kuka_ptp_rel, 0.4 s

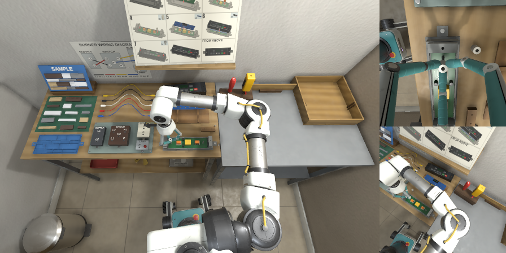R joints 92 21 -85 97 -92 96 -66, 472 37 65, 0 -1 -100, 78 -63 1, 11, tips 0 -11 198, 10 6 199, -11 6 199. Torso joints 300. Camera 106 -14 954, 43 -6 -90, -15 -99 0

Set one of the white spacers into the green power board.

PTP_REL {A1 -1.37, A2 0.19, A3 -0.95, A4 0.15, A5 -1.43, A6 -1.31, A7 -0.09}
GRIP(0.0)
